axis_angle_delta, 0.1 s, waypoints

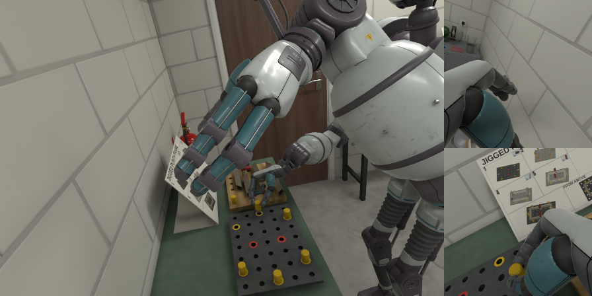R 606 -12 938, 42 70 -57, 85 -52 -1, 7, tips 21 39 153, 24 76 155, 9 55 79. L 708 501 1462, 81 -5 -59, -9 -99 -5, 119, tips 21 14 152, 30 -130 154, 6 -130 154. Base. Camera 676 799 1596, 3 -90 -44, -98 7 -19

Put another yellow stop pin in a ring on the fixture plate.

right position: 0.0 0.0 -0.3; gripper: 0.0; thumb: 0.3 2.2 -0.7; index: 0.4 -2.3 -0.8; middle: 0.0 -0.1 0.0
left position: 0.0 0.0 0.0; thumb: 0.0 0.0 0.0; index: 0.0 0.0 0.0; middle: 0.0 0.0 0.0
base: 0.0 0.0 0.0
